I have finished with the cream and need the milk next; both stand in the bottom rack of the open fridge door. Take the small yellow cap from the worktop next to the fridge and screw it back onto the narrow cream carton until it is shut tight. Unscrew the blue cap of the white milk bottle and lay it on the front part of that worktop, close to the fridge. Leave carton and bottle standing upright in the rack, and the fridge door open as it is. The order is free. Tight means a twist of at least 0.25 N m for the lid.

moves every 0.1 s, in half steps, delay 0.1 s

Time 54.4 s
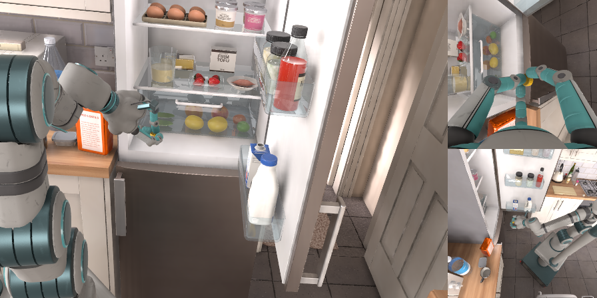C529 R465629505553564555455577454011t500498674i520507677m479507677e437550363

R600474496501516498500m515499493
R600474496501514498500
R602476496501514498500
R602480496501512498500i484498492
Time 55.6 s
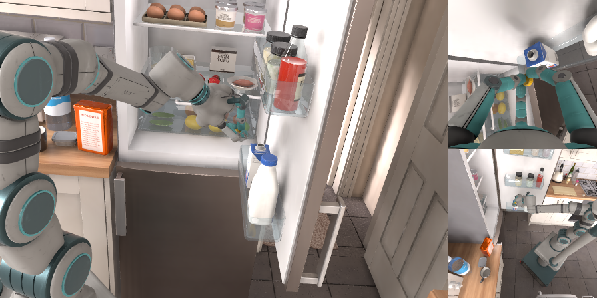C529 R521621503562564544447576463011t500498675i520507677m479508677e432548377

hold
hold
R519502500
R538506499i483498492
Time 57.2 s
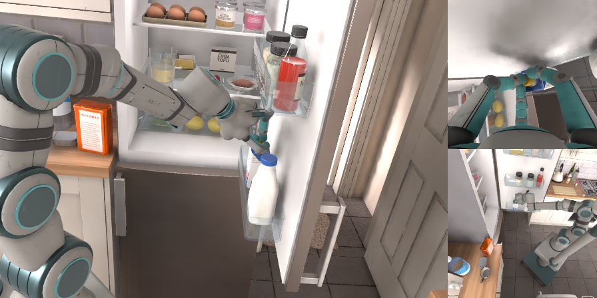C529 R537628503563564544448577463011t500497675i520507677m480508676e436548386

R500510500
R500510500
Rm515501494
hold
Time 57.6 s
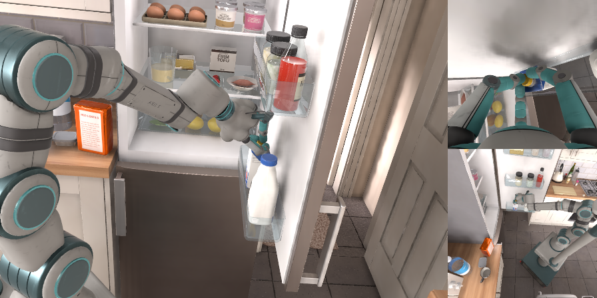C529 R537629503563564545448577463011t500496675i520508677m480505675e436549386

hold
R500508500m516499493
R500514500500504500500
R499516502499520502500
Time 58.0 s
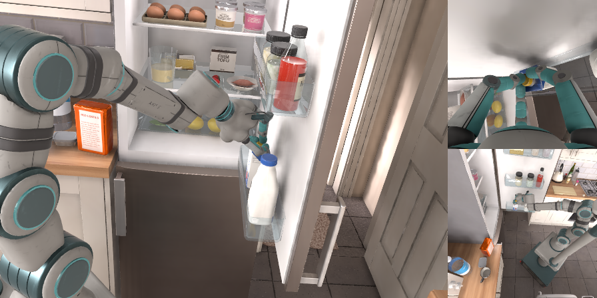C529 R537630503563564545448577463011t500496675i520507676m479507676e436549386

R497516503497536501500
R497516503497544501500
R499516504499546502500
R499516504499548502500i483501493
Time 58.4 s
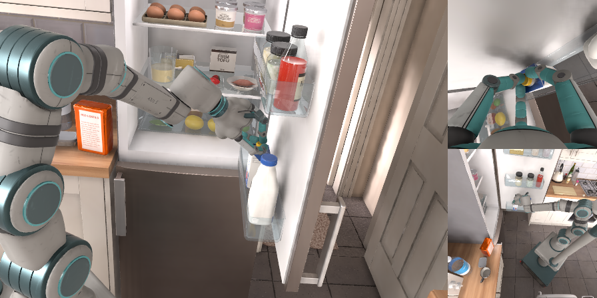C529 R537630503571564529441577476011t500496675i520505676m480507676e438550392

R501516504497548501500
R501516504497546501500
R501516504497546501500
R501516504498546499500
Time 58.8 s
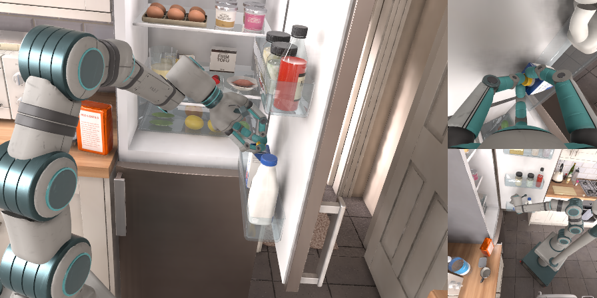C529 R537630503577564503436577498011t500496675i520505676m480507676e442552406

R501514504498546499500
R501514504499548502500
R503516505499548502500
R503516503497546501500m515499494
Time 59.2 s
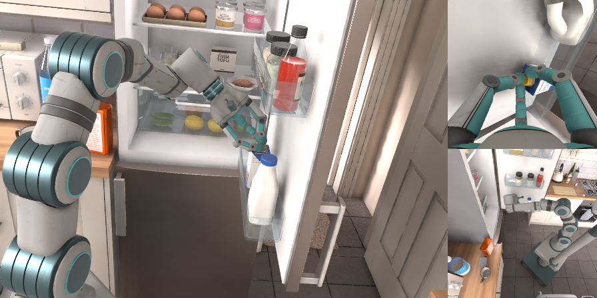C529 R537630504573564477440577521011t500495675i520505676m480507676e446558423

R503516503497546501500
R503514503499546502500
R503514503499546502500
R503516503499546502500
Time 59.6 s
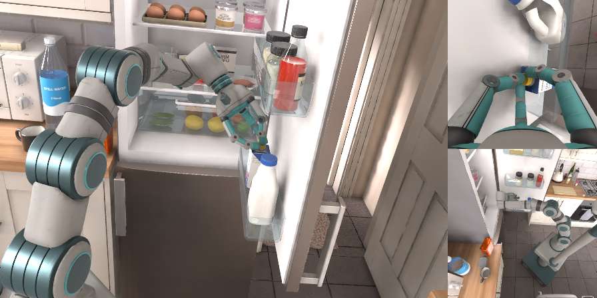C529 R537630504561564453450577540011t500495675i520505676m480506676e451569439

R506514502499542502500
R504514501499528502500
Rt500503499i483502493m514499494
hold
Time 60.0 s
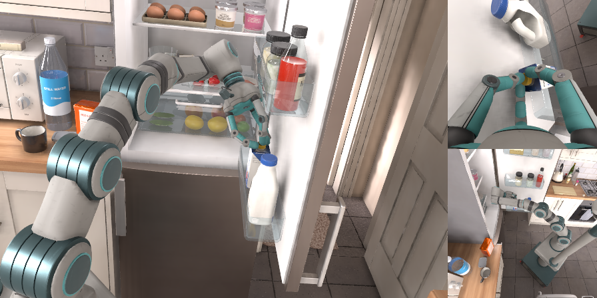C529 R537630504545564438463576553012t500495676i520505676m480506676e458582451

hold
R501498498t500502499i488498495m511498496
R501482498497500501500t500501499i495501498m504500498
R501480498493496496500t500498500i501500500m499500500
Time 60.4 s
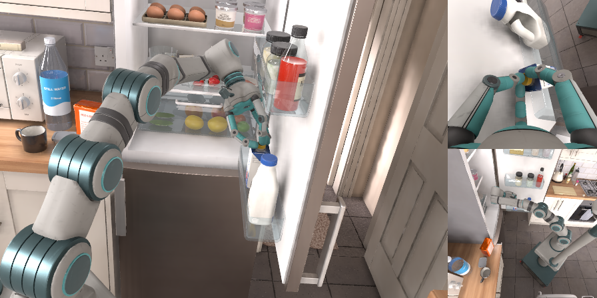C529 R537630504544564437463577553011t500496676i520505676m480506676e458582451

R499484497490490493500t500496500i503500499m498501499
R497492495497480497500t500494501i504501499m497501499
R498496493505468504500t500480502i510508501m489508501
R498496493505458504500t500478503i507508502m492508502
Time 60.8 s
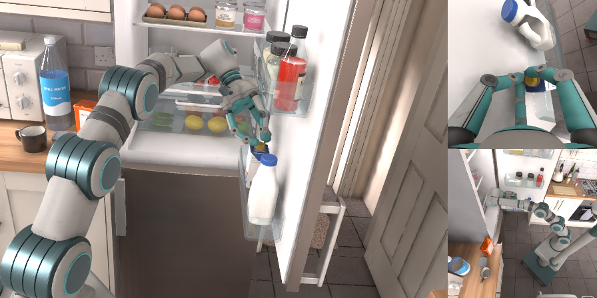C529 R537627503551560439461580546017t500492675i523506676m478507676e456579448

R497500495502450501500t500482502i502506502m497506502
R497500497499446497500i499503502m502502502
R497500497499444497500t500497501m502501501
R497500495499442497500t500498501i499501501
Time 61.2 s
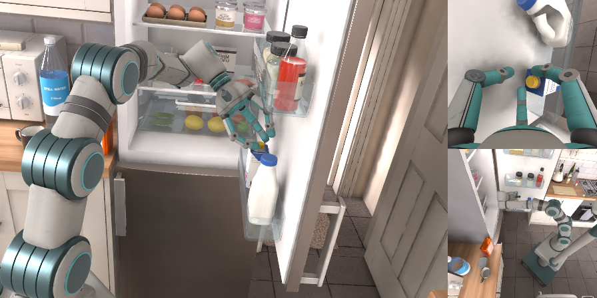C529 R538627503569561461447579530043t500470678i528515678m471515678e448564432

R497498495499442496500i500501500
R497500495501444496500
R500500494501444496500
R500498494501444496500
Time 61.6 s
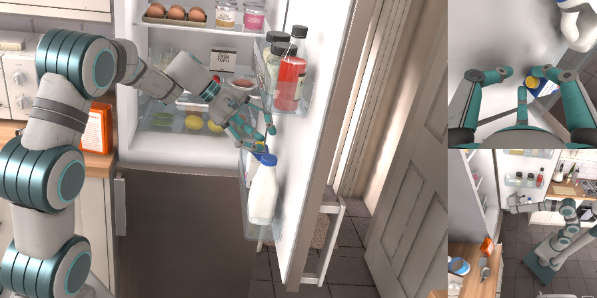C529 R537627503581559494442581504044t500468679i527516679m472515679e443554411

R502498494503444497500
R502500494503442497500
R502498494503442497500
R504498495503446497500
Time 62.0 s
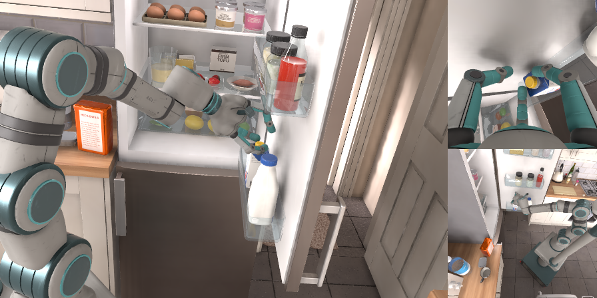C529 R537627503578556529448583480044t500468679i528516679m472516678e438550391

R504498495503450497500
R504498495503456499500
R504498495503464499500
R506498495503472499500
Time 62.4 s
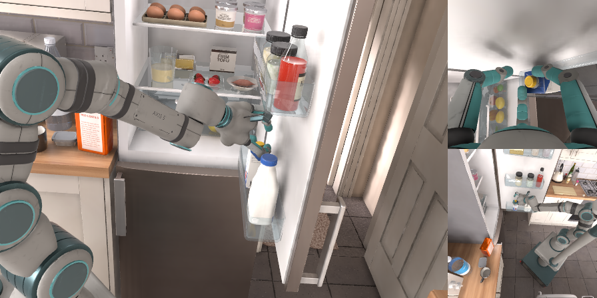C529 R537627503563554556461584463044t500468679i528516679m472516678e433552381

R505496497502484501500
hold
hold
hold
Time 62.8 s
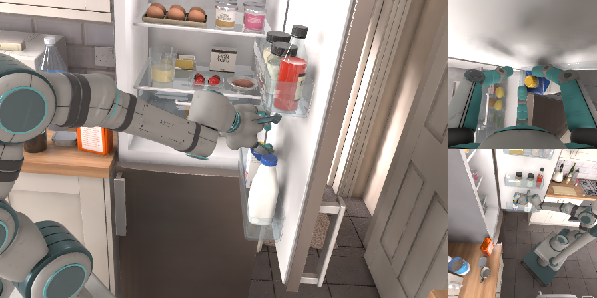C529 R537627503555553565466585459044t500468679i528516679m472516678e430557379

hold
hold
R503498499
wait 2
Rt500502500i499500500
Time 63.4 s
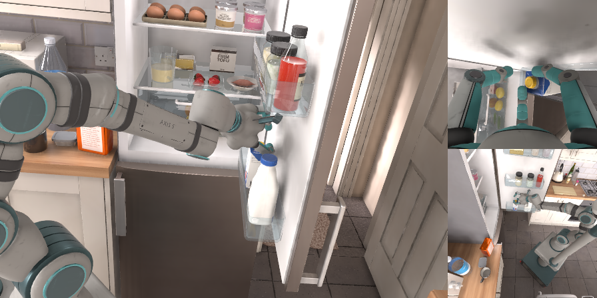C529 R537627503555553565466585459044t500468679i528516679m472516678e431557379

R497504501t500506500i496498500m504498500
R493510502
R495510503t500506500i496497500
R499504502502500501500t500506500i496497500m504498500
R500504500t500506500i496497500m504498500
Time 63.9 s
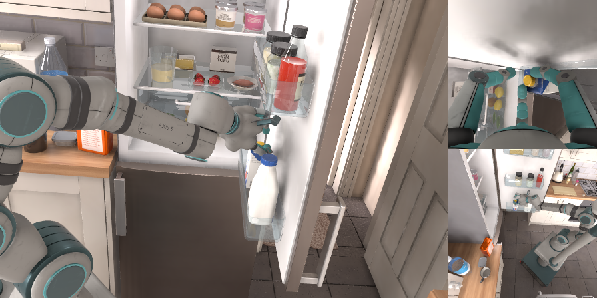C529 R536628503555553565466585459035t500474679i524514679m476514679e430558379

R501504498t500506500i495498500m504498500
R500504500t500506500i500501500m500501500
Rt500506500m500501500
R500502500t500506500
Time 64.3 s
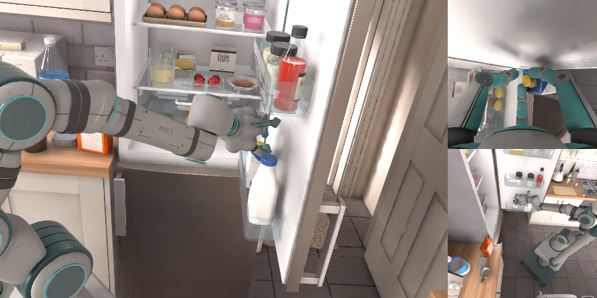C529 R536629503554553565466585460025t500482679i522511679m478512679e430560379

R500502500t500506500
R500502500t500506500i499500500
Rt500506500
R500502500t500502499i497498499m503498499
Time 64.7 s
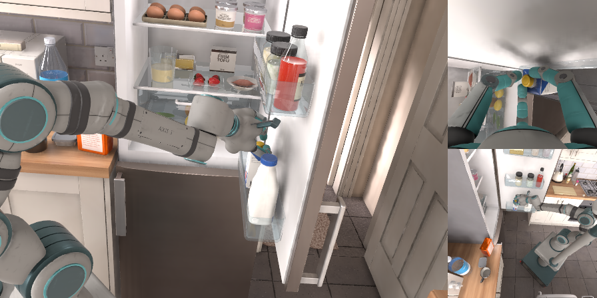C529 R536630503554553565466585460022t500489679i523513679m477513679e430560379

R500502500t500505496i491495496m509495496
R500502500t500508493i485492492m515492492
R500502500t500509494i484492492m515492492
Ri485493492m515493492
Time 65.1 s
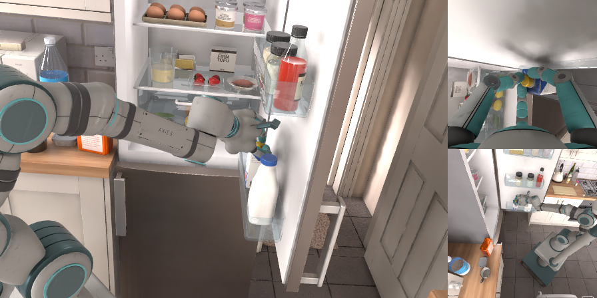C529 R536630503554553565466585460015t500494677i521510678m479510678e430561379

Ri485494492
Ri484494492m516494492
hold
Ri483494491m516494491
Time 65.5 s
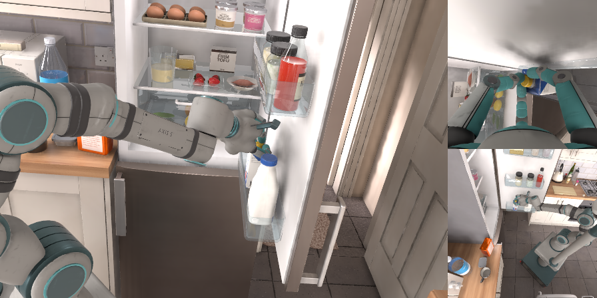C529 R536630503554553565466585460014t500495676i520509678m480510678e430561379

Rm517494491
R498500499t500508496
hold
R498502499i482494490
hold
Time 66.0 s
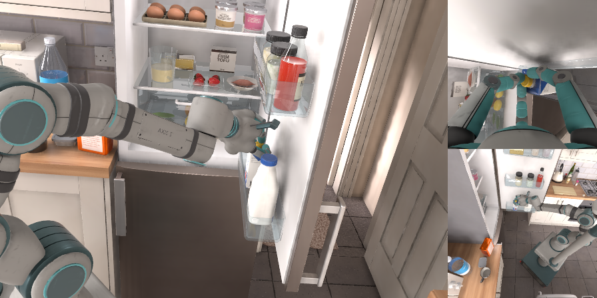C529 R536630503554553565466585460013t500495676i520509678m480510678e430561379

hold
R500508500
R500516500500504500500
R497518501497520501500
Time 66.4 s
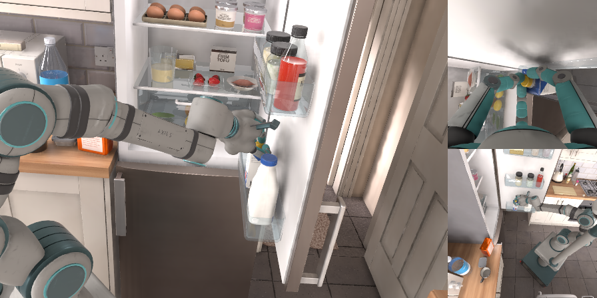C529 R536631503555552565466585460013t500495677i520509678m480510678e430562378

R495520503497538501500
R495520503499546502500
R497520503499548502500
R497520503497550501500i482496491m517495491
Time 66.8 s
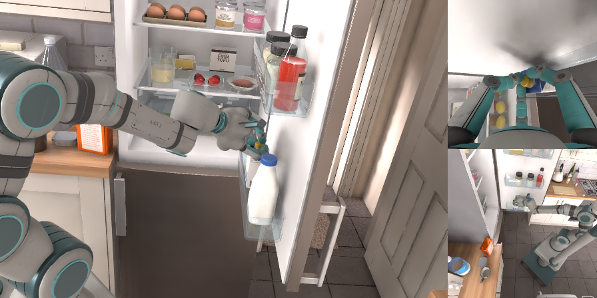C529 R536631503571552548457586472013t500494677i520508677m480509677e433557381

R496518505495550503500
R497518503497548503500
R497520503497548501500
R499520504497550501500
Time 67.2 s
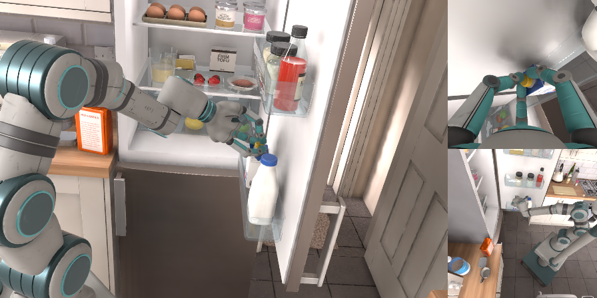C529 R536631504583552520449585490013t500494677i520508677m480509677e438555394

R499518504497550503500
R499518504497550503500t500510494i483494491m516493492
R499518504497550503500
R499518502497548501500
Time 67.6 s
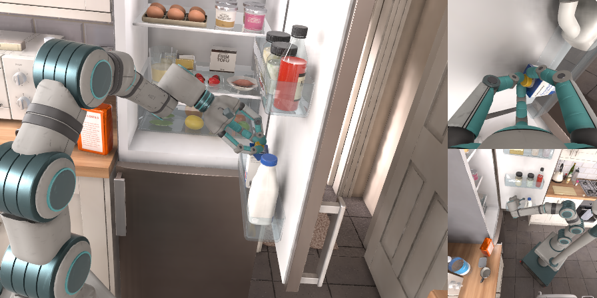C529 R536631504584553488448585509014t500494677i520507677m480508677e442559412

R499518502497548501500
R501518503499550504500
R501518503499550504500
R501518503497548501500m517496491
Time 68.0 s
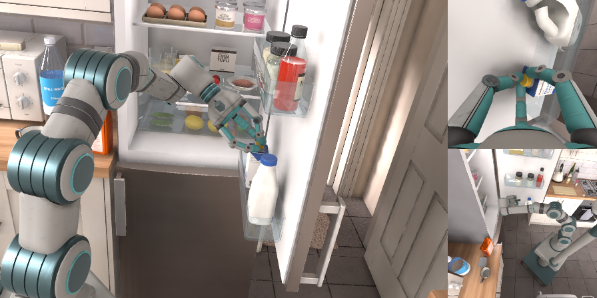C529 R536631504574553459454585527014t500493677i520507677m480507677e447568431

R503518503497546501500
R504518501499544502500m516495491
R502518501499540502500
R503518499499532504500
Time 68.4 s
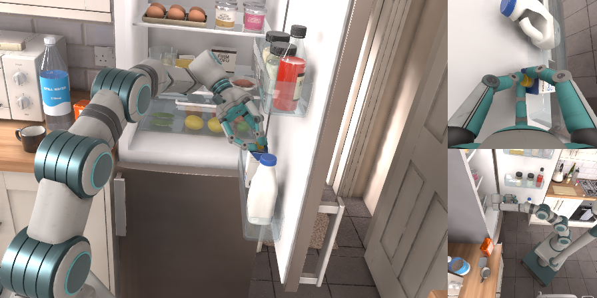C529 R536631504557553437466585541014t500493677i520507677m480508677e453581448

R501518498499516504500
hold
hold
hold
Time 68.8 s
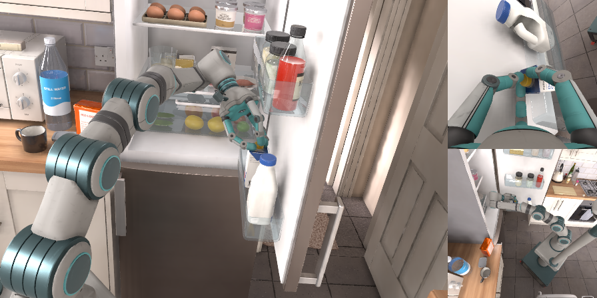C529 R536631504549553431470585544014t500493677i520507677m480507677e457589454

R501496498t500508495i488497494m512496494
R501480498t500502499i496499499m503499499
R499476496500498500500t500498501i501500500m499500500
R497480497500492500500t500494501i503500499m497500499
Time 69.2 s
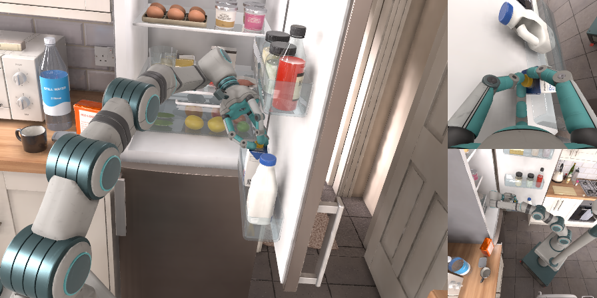C529 R536629503549553431469585543015t500494676i521509678m479509678e457589454

R496492499500478500500t500491501i504501499m496501499
R496496499500466500500t500481501i511508500m488508500
R495498496500460500500t500480501i507507501m492508501
R495500496502458501500t500485501i502505501m498505501
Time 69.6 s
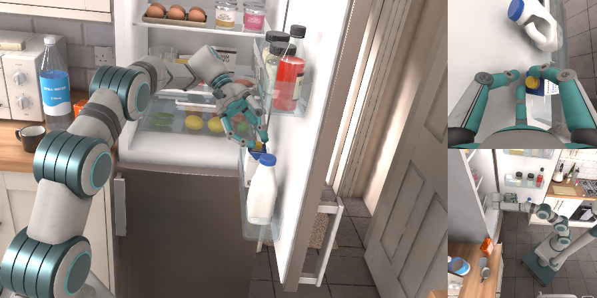C529 R535627503561553441462585536035t500479678i528513678m471513677e453580447

R497500495502456501500i498501501m503501501
R497500495502452501500
R497498495500450500500
R497498495500450500500
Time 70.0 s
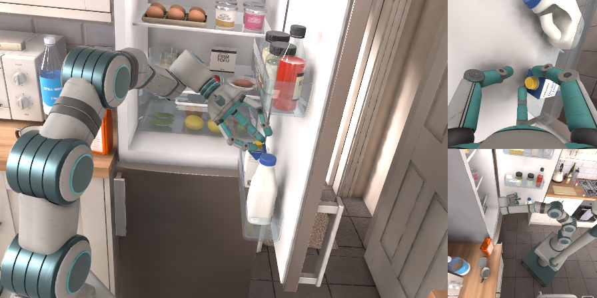C529 R535627503578553466452585521044t500469679i528515679m472516679e446566430

R500500494502448501500
R500498494502446501500i500501500
R500498494501446503500
R500500494501446503500
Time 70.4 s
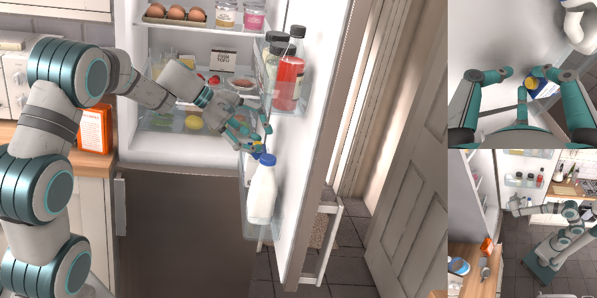C529 R535628503585553500447585500043t500469679i527516679m472516679e441557409

R502498494500446500500
R504498495500446500500
R504498493502444501500
R504498493502444501500
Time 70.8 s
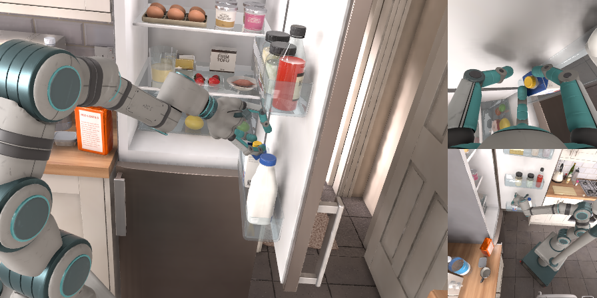C529 R535628504578553534452585478044t500469679i528516679m472516679e437554389

R504496495502448501500
R506498495502458501500
R505496497502468501500
hold
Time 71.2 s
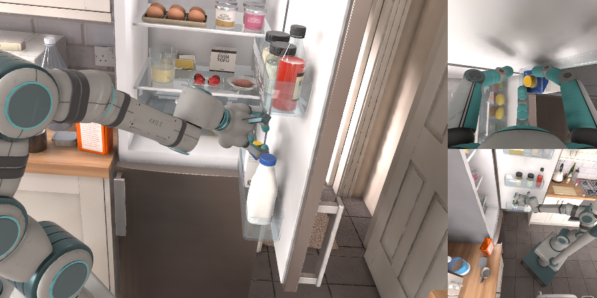C529 R535628503561553559462585463044t500469679i528516679m472516679e431556379

R503496499
hold
R503500499500500500500
R502500501t500504500i496497500m504498500
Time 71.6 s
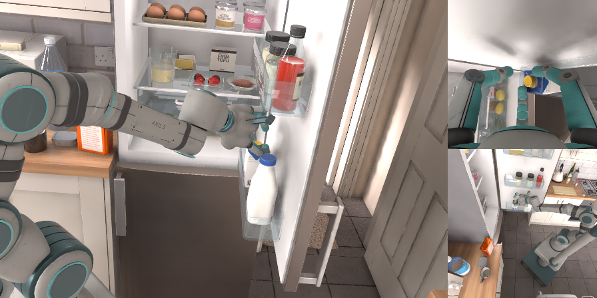C529 R535628503558553562464585462044t500469679i528516679m472516679e430557378

R499502502499498502500
R497504503t500504500i496497500m504498500
R499506502t500504500i495497500m504498500
R500502500t500504500i495498500m504498500
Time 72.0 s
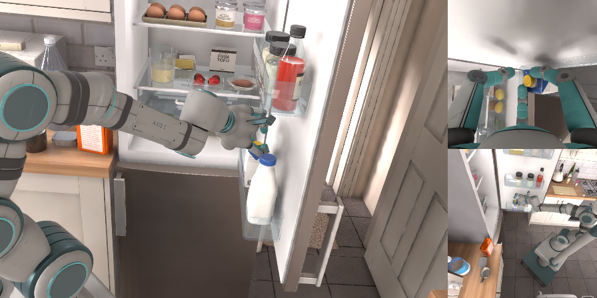C529 R535629504557554562463584461035t500473679i524513679m476514679e431556379

R500504500t500504500i495498500m504498500
R500504500t500504500i499500500m500501500
R500504500t500504500
R500506500t500504500
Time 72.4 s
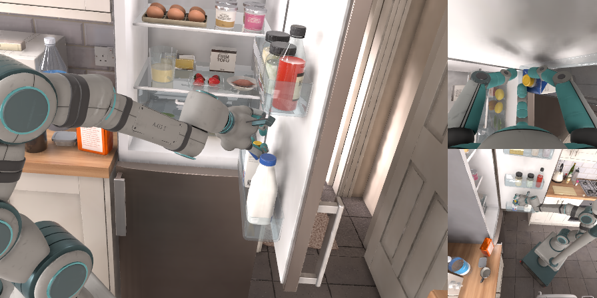C529 R535629504557553562463585461028t500478679i521511679m477512679e431557379

Rt500504500
R500502500t500504500
R500504500t500504500
R500506500t500504500
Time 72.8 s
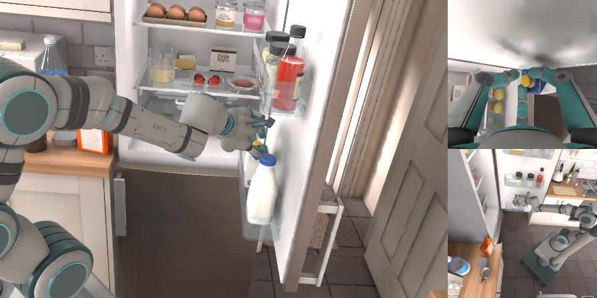C529 R535630504557553562463585461026t500483679i521512679m477513679e431558379

Rt500505500
Rt500505500m500501500
Rt500505500
Rt500505500
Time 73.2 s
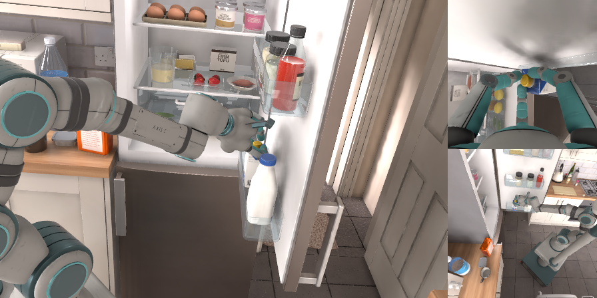C529 R535630504557553562463585461021t500489679i521511679m477512679e431559379

Ri498500499m501501500
Rt500506496i489495495m510496496
Rt500514490i478488487m521489488
Rt500521484i469483478m530484479
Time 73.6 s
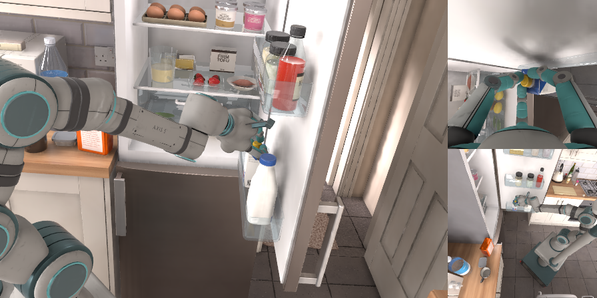C529 R535631504557553562463585461016t500493678i520510678m478511678e431559379

Ri469485478m530485479
Ri470486479m530486480
Rt500517488
hold
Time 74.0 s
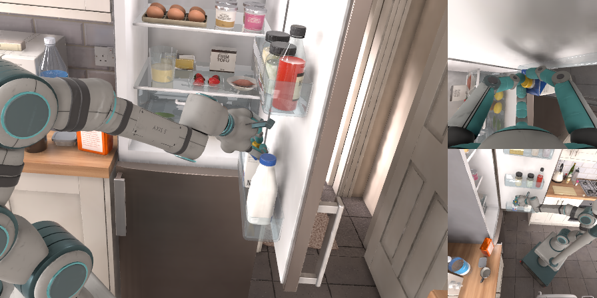C529 R535631504557553562463585461012t500496675i519508677m479509677e431559379

hold
R500508500
R500518500
R501528498
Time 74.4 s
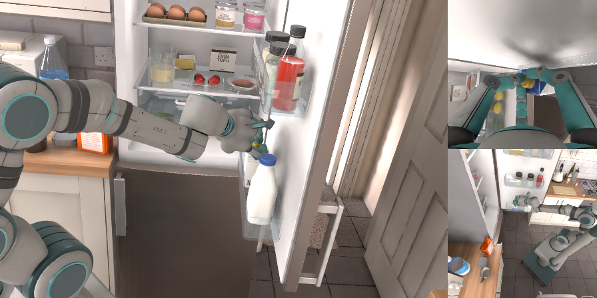C529 R535631504558553562464585462012t500495676i519507677m479509677e431560379

R499536497497502501500i469488480m530488481
R496542499497516501500t500520486i470487479m529488481
R497548503497532503500
R497548503496538505500
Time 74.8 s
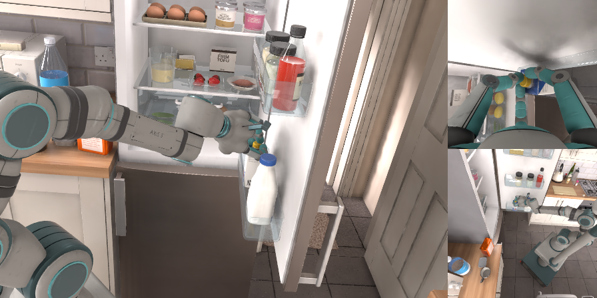C529 R535632504564551558462586466012t500493676i519505677m479506676e430563378

R497546503494538505500
R497546501494538505500
R497546501494540505500
R499546502494540505500
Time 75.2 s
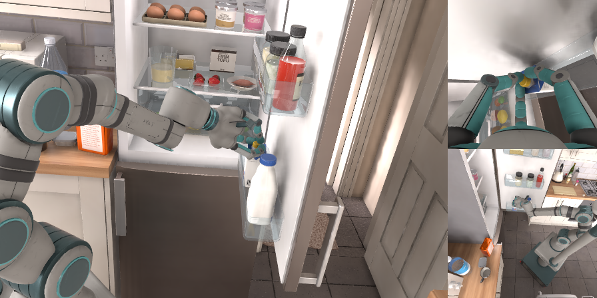C529 R535632504577551538454586479013t500492677i519504677m479506676e435560384

R499546502494538506500
R500546500494538506500
R500546500494540505500
R502546501494540505500
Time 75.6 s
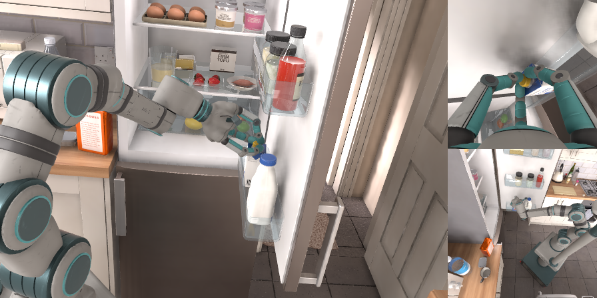C529 R534632504585551515449586494013t500492677i519504677m479506676e439560396

R502546501494540506500
R503544499496540507500
R503546499496538505500
R503546499496538505500
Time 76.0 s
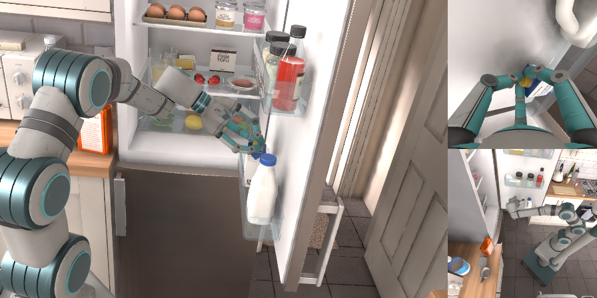C529 R534632505585551490449586509013t500491677i519503677m480505676e442563412

R503546499496540507500
R505546497496540507500
R505546497496538507500
R503546497496540507500
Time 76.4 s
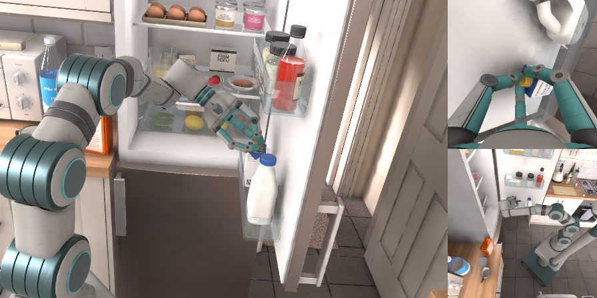C529 R534632505579552466454586523013t500491677i519502677m480505676e445569427

R504544495498540506500
R506544495498540506500
R506544495498540508500
R504544495498540508500
